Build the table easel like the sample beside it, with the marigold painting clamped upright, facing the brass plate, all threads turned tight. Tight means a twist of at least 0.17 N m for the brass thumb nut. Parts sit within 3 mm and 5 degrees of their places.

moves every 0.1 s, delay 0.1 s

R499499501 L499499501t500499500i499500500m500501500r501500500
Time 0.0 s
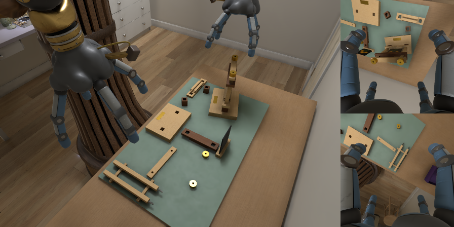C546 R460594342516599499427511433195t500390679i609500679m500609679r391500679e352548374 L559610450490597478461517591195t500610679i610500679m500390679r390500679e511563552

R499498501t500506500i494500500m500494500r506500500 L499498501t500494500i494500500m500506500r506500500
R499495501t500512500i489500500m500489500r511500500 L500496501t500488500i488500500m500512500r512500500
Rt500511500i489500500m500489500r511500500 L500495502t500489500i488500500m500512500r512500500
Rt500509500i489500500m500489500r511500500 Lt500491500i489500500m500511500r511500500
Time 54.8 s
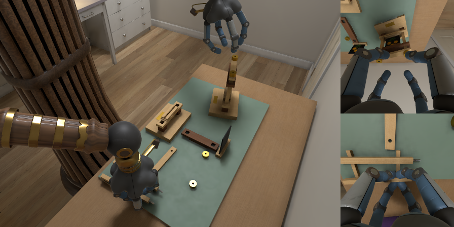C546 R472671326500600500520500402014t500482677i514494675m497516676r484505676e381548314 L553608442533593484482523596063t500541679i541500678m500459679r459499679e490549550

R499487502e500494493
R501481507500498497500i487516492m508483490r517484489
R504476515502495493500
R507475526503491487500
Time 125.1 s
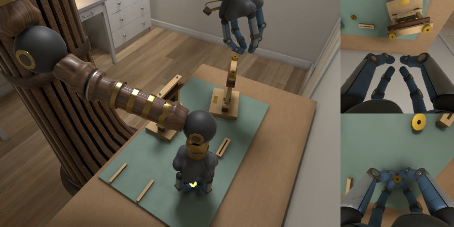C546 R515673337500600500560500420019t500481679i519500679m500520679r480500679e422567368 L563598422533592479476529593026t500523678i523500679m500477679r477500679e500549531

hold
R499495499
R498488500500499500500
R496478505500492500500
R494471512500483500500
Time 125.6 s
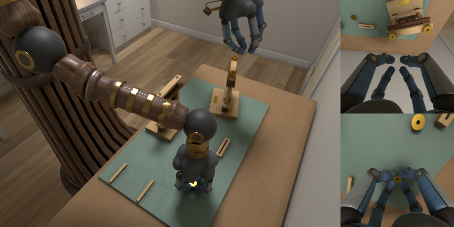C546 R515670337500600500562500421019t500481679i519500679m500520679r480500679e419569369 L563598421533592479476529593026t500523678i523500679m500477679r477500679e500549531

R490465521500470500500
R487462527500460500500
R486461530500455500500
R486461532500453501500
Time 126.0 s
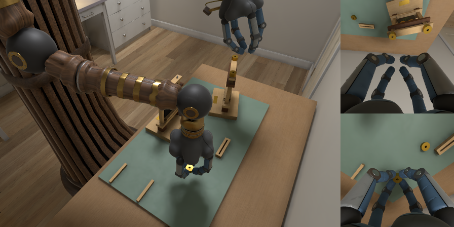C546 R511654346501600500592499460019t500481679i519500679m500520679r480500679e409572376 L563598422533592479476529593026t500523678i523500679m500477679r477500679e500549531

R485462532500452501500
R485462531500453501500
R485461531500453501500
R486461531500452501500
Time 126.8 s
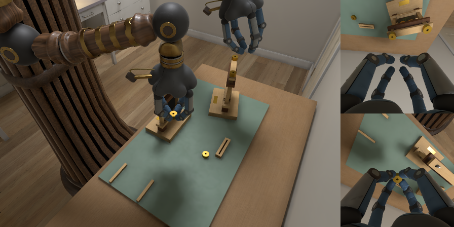C546 R498620374501600500552500586019t500482679i519500679m500520679r480500679e396575389 L563598422533592479476529593026t500523678i523500679m500477679r477500679e500549531

R482487537500453501500i485501492m499483491
R482500539501456501500
R485505532501466501500
R489505521500477500500
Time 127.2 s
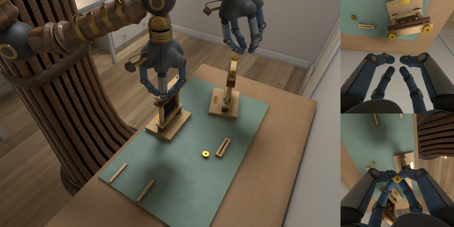C546 R491617390500600500486500599019t500482679i519500679m500521679r480500679e390575394 L563598422533592479476529593026t500523678i523500679m500477679r477500679e500549531

R494503510500488500500
hold
hold
hold
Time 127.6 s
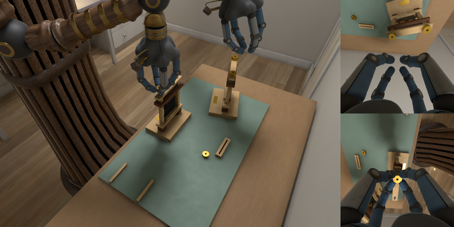C546 R489618394500600500471500596019t500482679i519500679m500521679r480500679e388575395 L563598422533592479476529593026t500523678i523500679m500477679r477500679e500549531

hold
R498500499r515501492
R497500499
hold
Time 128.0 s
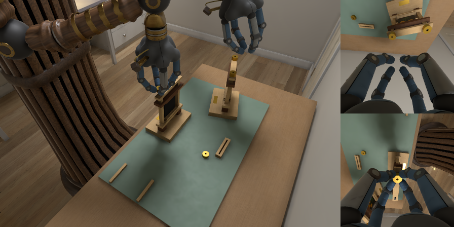C546 R489618394500600500471500596019t500482679i519500679m500521679r480500679e388575395 L563598422533592479476529593026t500523678i523500679m500477679r477500679e500549531

hold
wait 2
R499500500
R499501500
R499502500
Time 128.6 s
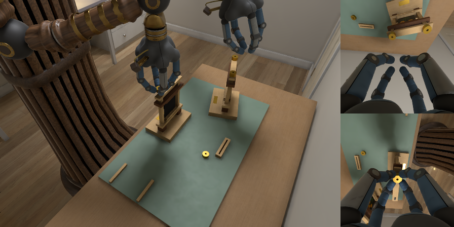C546 R489618394500600500471500596019t500482679i519500679m500521679r480500679e388575395 L563598422533592479476529593026t500523678i523500679m500477679r477500679e500549531

R499502500499500499500
R499503500
R499504500
R499505499
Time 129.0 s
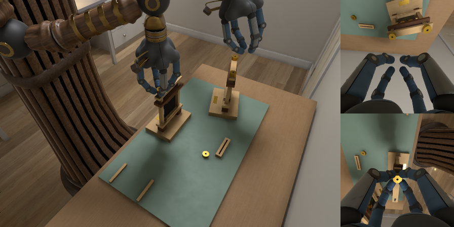C546 R489620394501600499471501596019t500482679i519500679m500521679r480500679e387575396 L563598422533592479476529593026t500523678i523500679m500477679r477500679e500549531

R499504499
hold
hold
R498501500500508500500
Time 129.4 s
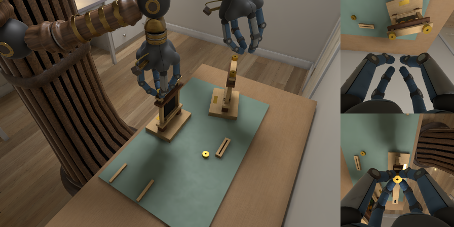C546 R489621394501600499471501596019t500482679i519500679m500521679r480500679e387575396 L563598422533592479476529593026t500523678i523500679m500477679r477500679e500549531

R498501500500519500500
R498500499500532500500
R498500499500542500500e502500504
R498500499500547500500
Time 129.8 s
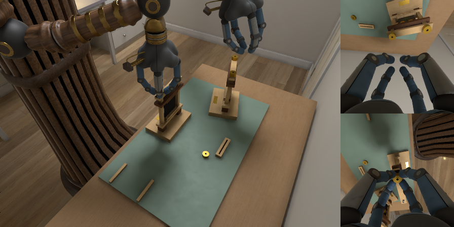C546 R489621394500600499516501599019t500482679i519500679m501521679r480501679e387575397 L563598422533592479476529593026t500523678i523500679m500477679r477500679e500549531

R498500499500547499500
R498500500500547499500
R498500500501547500500
R498500500501547500500
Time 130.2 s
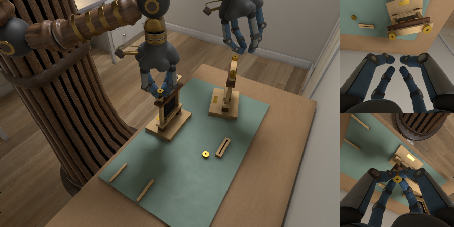C546 R489621394500600499578500563019t500482679i519500679m501521679r480501679e387575398 L563598422533592479476529593026t500523678i523500679m500477679r477500679e500549531

R498500500500547500500i486502492
R498500501500546500500
R499500500500546500500
R499500500500547500500
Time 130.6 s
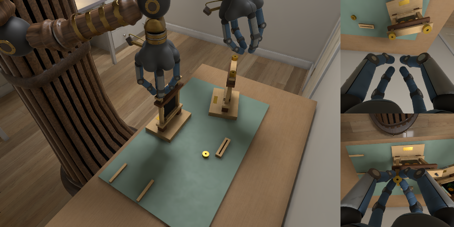C546 R489621394500600499600500497019t500482679i519500679m501521679r480501679e387575399 L563598422533592479476529593026t500523678i523500679m500477679r477500679e500549531

R499500500500547499500e502500505
R498500500500547499500i486503492m498483491r515499491
R498500500500547500500
R499500500500547500500
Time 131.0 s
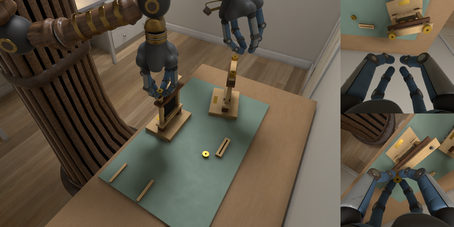C546 R489621395499600499572500431019t500482679i520500679m501521679r481501678e387574401 L563598422533592479476529593026t500523678i523500679m500477679r477500679e500549531

R499500500500547499500
R499500499500548499500e502499506
R499500500500549500500
R499500500500549500500
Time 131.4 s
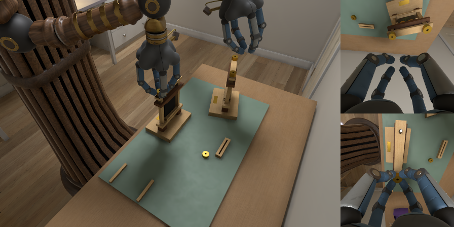C546 R489621395499600500507500400019t500482679i520500679m501521679r481501678e388574404 L563598422533592479476529593026t500523678i523500679m500477679r477500679e500549531

R499500500500549499500e503499509
R499500499500549499500
R499500499500549500500t500511494i486503493m497482491r515498492
R499500499500550500500e505496516
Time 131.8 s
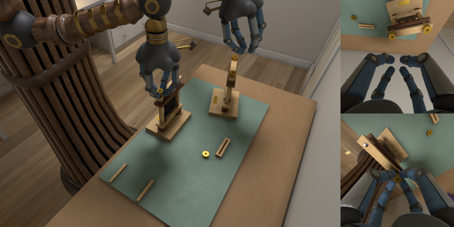C546 R489621395499600500437499423019t500482679i520500679m501521679r481501678e388574409 L563598422533592479476529593026t500523678i523500679m500477679r477500679e500549531

R499500499500551499500
R499500499500552499500
R499500499500551500500
R499500499500550500500
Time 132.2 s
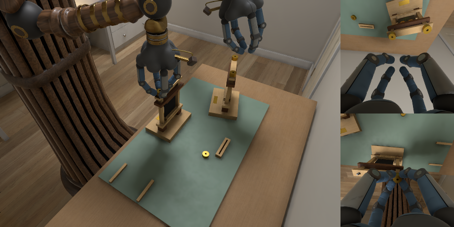C546 R489621394499600501400500490019t500482679i519501679m500521680r480500678e391570422 L563598422533592479476529593026t500523678i523500679m500477679r477500679e500549531

R499500499499544500500t500506497i492501496m499490495r508500496e515482547
R499500500499532500500t500501500i499500500m500499500r501500500e521475556
R499499500499519500500t500499500i501500500m500501500r499500500e521475547
R498499500499508500500t500498500i502500500m500501500r499500500
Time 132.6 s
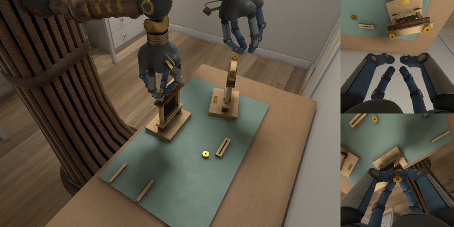C546 R490621395499600501409499541022t500481680i521500679m500522680r479501679e398561443 L563598422533592479476529593026t500523678i523500679m500477679r477500679e500549531

Rt500498499i502500499m499502499r498500499
Rt500497499i502500499m499502499r498500499
Rt500494500i505500500m500505500r494499500
Rt500495500i503500500m500503500
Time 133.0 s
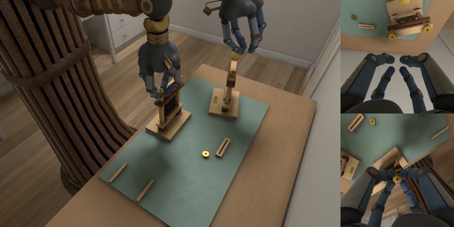C546 R489621394499600500409499542028t500477679i523500678m500525679r476501678e398560444 L563598422533592479476529593026t500523678i523500679m500477679r477500679e500549531

R499500500500499499500t500497500e503499502
R499500500500492499500i501500500m500500499r500500501e505497506
R498500500500482500500r501500500e508494509
R498500500500471500500e504498501
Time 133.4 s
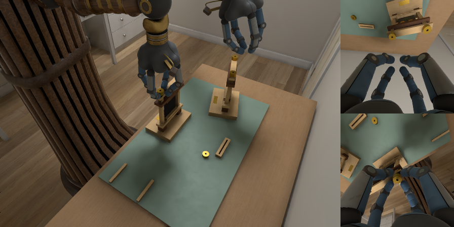C546 R489621394500600500404500529032t500474679i526500679m500526679r473500679e400558447 L563598422533592479476529593026t500523678i523500679m500477679r477500679e500549531

R499499499500463500500
R498499499500458500500
R498500499500452500500
R498500499501448500500
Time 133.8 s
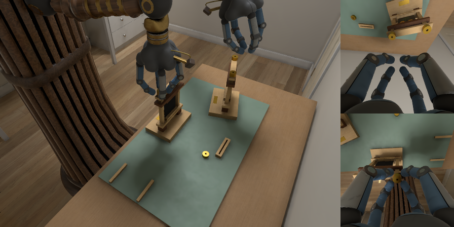C546 R489621394500600499406499466032t500474679i526500679m500526679r474500679e394565435 L563598422533592479476529593026t500523678i523500679m500477679r477500679e500549531

R498500500501447500500
R498499500501447500500
R499499500501447500500
R499499500501448500500
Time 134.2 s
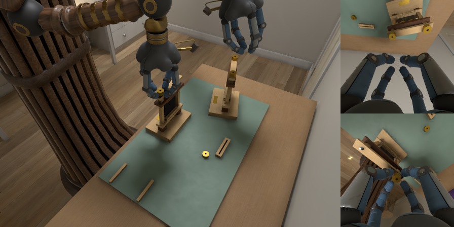C546 R489621394500600499461499408033t500474679i526500679m500526679r474500679e389572416 L563598422533592479476529593026t500523678i523500679m500477679r477500679e500549531

R498500500501449500500
R498500499501450500500
R498499499500450501500
R498499499500450501500
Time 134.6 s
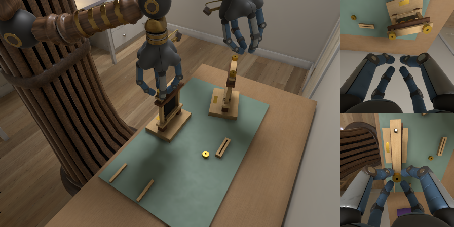C546 R489621394500600499537499407033t500474679i526500679m500526679r474500679e388574406 L563598422533592479476529593026t500523678i523500679m500477679r477500679e500549531

R499499500501451500500
R499499499501452500500
R498500499500452500500
R498500500500452500500
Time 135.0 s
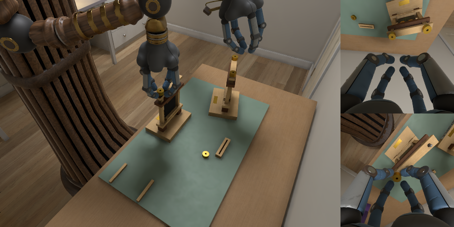C546 R489621394500600500591500458033t500474679i526500679m500526679r474500679e388574402 L563598422533592479476529593026t500523678i523500679m500477679r477500679e500549531

R498499500500452500500
R498499499500452500500
R499499499500452500500
R499499500500452500500e503501497
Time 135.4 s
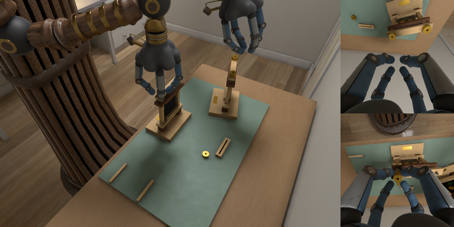C546 R489621394500600500595500530033t500474679i526500679m500526679r474500679e387575400 L563598422533592479476529593026t500523678i523500679m500477679r477500679e500549531

R498500500500452500500
R498500500500452500500
R499499500500452500500
R498499499500452500500
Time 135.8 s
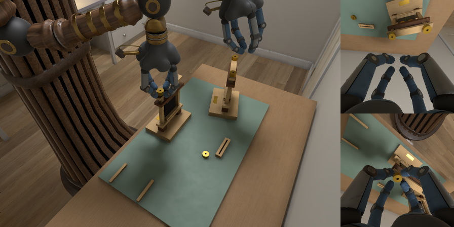C546 R489621395500600500550500587033t500474679i526500679m500526679r474500679e388575399 L563598422533592479476529593026t500523678i523500679m500477679r477500679e500549531

R498500499500452500500
R498500500500452500500
R498499500500452500500
R499499499500452499500
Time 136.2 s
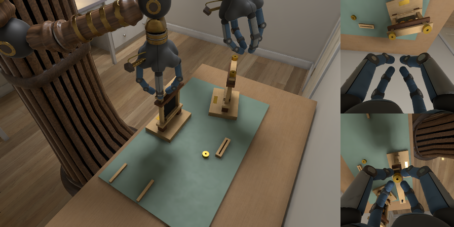C546 R489621395500600500478499598033t500474679i526500679m500526679r474500679e388575397 L563598422533592479476529593026t500523678i523500679m500477679r477500679e500549531

R499499499500453499500t500501500
R498499500500460500500t500505500i495500500m500496500r505500500
R498499500500471500500
R499500500500483500500t500505500m500496500
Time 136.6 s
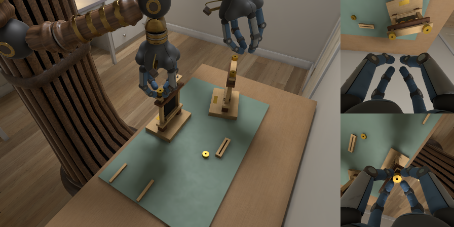C546 R489621395500600501427499568026t500478679i523500679m500524679r477500679e388575396 L563598422533592479476529593026t500523678i523500679m500477679r477500679e500549531

R499500499t500505500i495500500m500495500r505500500
R499500499500499500500t500505500i495500500m500495500r505500500
Rt500500499i495500500m501500500r501500500
Rt500504498i495500497m500495497r505500497
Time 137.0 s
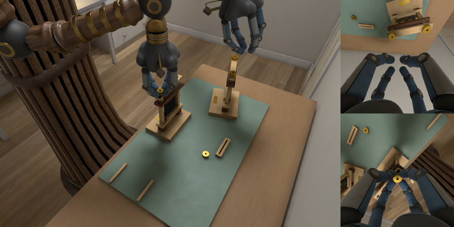C546 R489621395500600500423499563021t500481680i520500680m500522680r479500680e388575396 L563598422533592479476529593026t500523678i523500679m500477679r477500679e500549531

R498500500500506499500t500508496i490500494m500489494r511500494
R498500500500515499500t500510495i488500492m500487493r514500492
R498499500500527500500t500507496i490500494m500490495r511500494
R499499499500538500500t500507496m500489494
